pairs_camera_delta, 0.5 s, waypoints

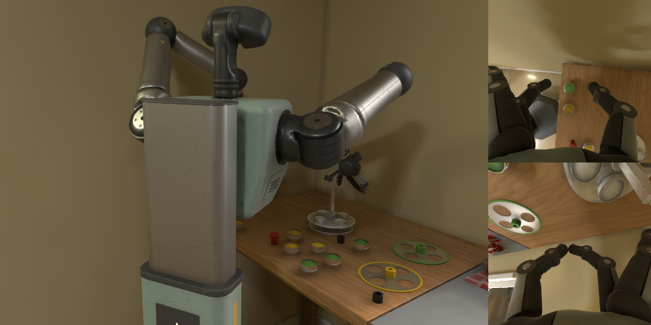R 420 96 1448, 52 77 37, -34 -21 92, 0, tips 0 -12 141, 23 102 129, 0 6 142, -23 103 128. L -112 -60 1548, -30 75 58, 81 -12 57, 59, tips 0 40 145, 23 -101 131, 0 -38 147, -23 -102 129. Base. Camera 582, 1 -98 -22

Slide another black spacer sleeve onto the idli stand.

R: position x=+10 y=+16 z=-10 rotation rx=+0.0 ry=-7.6 rz=-1.7 grip=+37 thumb thumb_x=+0 thumb_y=-17 thumb_z=+3 index index_x=+0 index_y=+1 index_z=+0 middle middle_x=+0 middle_y=+22 middle_z=+5 ring ring_x=+0 ring_y=+0 ring_z=+0 | L: position x=-1 y=+0 z=+0 grip=+1 thumb thumb_x=+0 thumb_y=+0 thumb_z=+1 index index_x=+0 index_y=-3 index_z=-3 middle middle_x=+0 middle_y=+0 middle_z=+0 ring ring_x=+0 ring_y=+0 ring_z=+0 | base forward=+0 left=+0 turn_left=+0.0
